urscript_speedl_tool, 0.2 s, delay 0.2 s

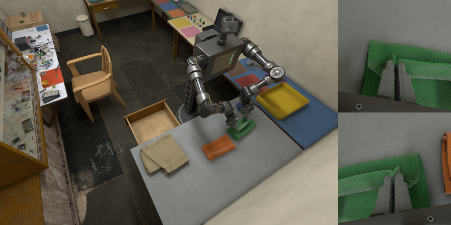R 577 1200 658, 52 72 -46, -75 12 -66, 4. L 711 1202 757, 31 72 -62, -85 -7 -52, 4. Base. Camera 2038, 1 83 56, 100 -1 0

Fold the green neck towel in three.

speedl(in_tool([-0.058, 0.003, 0.002, -0.01, 0.13, -0.02]), a=5) # right
rq_move(255) # right
speedl(in_tool([-0.059, 0.002, -0.002, 0.01, 0.10, 0.01]), a=5) # left
rq_move(255) # left
set_base([0.000, 0.000, 0.00])
